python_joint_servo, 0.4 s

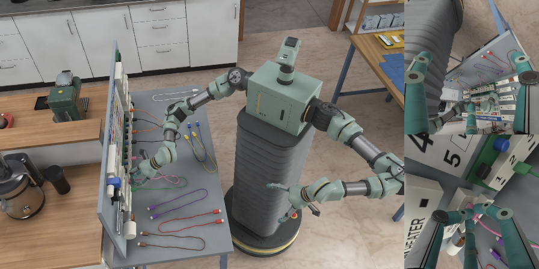R joints 46 43 -52 93 42 -105 -66, 626 -424 160, 56 -54 -63, -45 44 -78, 5, tips 0 -4 141, 14 4 145, -13 3 145. L joints 95 71 -96 122 -88 77 52, 382 232 286, -2 -53 -85, 88 39 -27, 142, tips 0 82 147, 71 -41 147, -71 -41 147. Torso joints 481. Base. Camera 1120 437 1491, -51 -43 -74, -61 79 -4
right.servo_j([0.797, 0.750, -0.910, 1.619, 0.730, -1.827, -1.147])
right.gripper.move(0.005)
right.move_thumb(0.000, -0.004, 0.141)
right.move_index(0.014, 0.004, 0.145)
right.move_middle(-0.013, 0.003, 0.145)
left.servo_j([1.658, 1.240, -1.673, 2.132, -1.536, 1.336, 0.905])
left.gripper.move(0.142)
left.move_thumb(0.000, 0.082, 0.147)
left.move_index(0.071, -0.041, 0.147)
left.move_middle(-0.071, -0.041, 0.147)
torso.move(0.481)
base.move(0.000, 0.000, 0.000)

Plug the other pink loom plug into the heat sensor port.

right.servo_j([0.811, 0.750, -0.918, 1.576, 0.714, -1.779, -1.175])
right.gripper.move(0.018)
right.move_thumb(0.000, -0.004, 0.142)
right.move_index(-0.023, -0.004, 0.116)
right.move_middle(0.024, -0.005, 0.115)
left.servo_j([1.658, 1.236, -1.673, 2.129, -1.536, 1.336, 0.907])
